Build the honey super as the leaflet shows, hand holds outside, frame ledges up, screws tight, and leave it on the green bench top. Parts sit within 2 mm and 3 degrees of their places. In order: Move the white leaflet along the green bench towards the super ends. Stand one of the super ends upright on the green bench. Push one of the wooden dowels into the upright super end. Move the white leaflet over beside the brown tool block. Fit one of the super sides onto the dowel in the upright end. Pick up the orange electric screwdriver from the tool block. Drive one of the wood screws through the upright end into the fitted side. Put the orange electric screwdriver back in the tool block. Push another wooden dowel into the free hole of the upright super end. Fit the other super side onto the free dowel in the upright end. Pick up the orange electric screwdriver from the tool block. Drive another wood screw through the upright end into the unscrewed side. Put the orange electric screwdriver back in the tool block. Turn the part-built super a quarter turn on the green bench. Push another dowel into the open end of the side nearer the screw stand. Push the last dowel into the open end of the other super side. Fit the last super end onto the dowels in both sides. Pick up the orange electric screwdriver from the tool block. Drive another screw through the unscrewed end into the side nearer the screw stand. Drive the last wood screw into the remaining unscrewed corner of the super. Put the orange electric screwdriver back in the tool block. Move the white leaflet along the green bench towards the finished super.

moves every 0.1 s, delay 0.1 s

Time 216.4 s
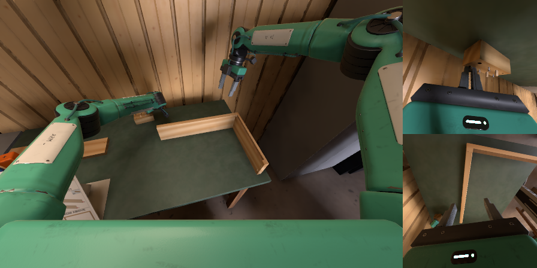C550 R529595397479597486553499415068e589522326 L412649429445571544437500422006e403574327 E500550

hold
hold
hold
hold
hold
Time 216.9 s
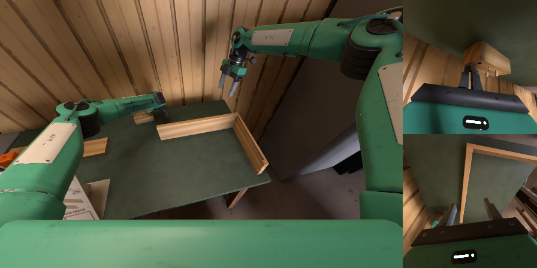C550 R529595397479597486553499415068e589522326 L412649429445571545437500422006e403574327 E500550

R503501495502492501500
R505502491504485501500
R507503489505482502500
R507503488505482502497
R507503489504482501500
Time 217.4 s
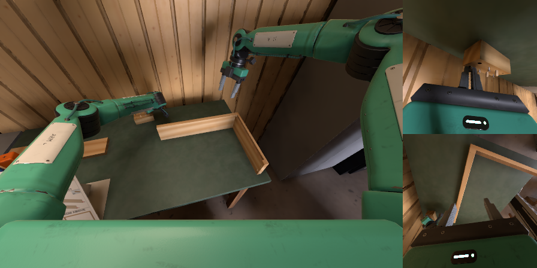C550 R530596394480597487567504426068e593522325 L412649429445571545437500422006e404574327 E500550

R506503489504481501500 L500497499
R506503489504481502500 L500488499
R507503488504481502500 L501478498
R507502488504482501500 L508471496501500498500
R506502488504482501500 L518471493501499495500
